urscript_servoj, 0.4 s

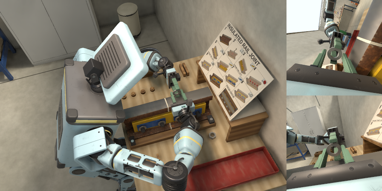R joints 124 41 -114 107 35 32 -130, 479 4 256, 0 100 0, 100 0 -1, 43. L joints 75 38 -50 108 -52 40 -148, 484 11 260, 2 -100 0, -2 0 -100, 51. Torso joints 409. Base. Camera 252 -766 1316, 4 61 -79, 97 -22 -12
servoj([2.1556, 0.7238, -1.9900, 1.8713, 0.6146, 0.5595, -2.2683]) # right
rq_move(156) # right
servoj([1.3150, 0.6700, -0.8709, 1.8800, -0.9061, 0.6929, -2.5908]) # left
rq_move(137) # left
set_torso([0.409])
set_base([0.000, 0.000, 0.0000])

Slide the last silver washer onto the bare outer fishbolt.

servoj([2.1565, 0.7412, -2.0048, 1.8580, 0.5936, 0.5909, -2.2562]) # right
rq_move(189) # right
servoj([1.3047, 0.6854, -0.8567, 1.8853, -0.8966, 0.7029, -2.5965]) # left
rq_move(103) # left
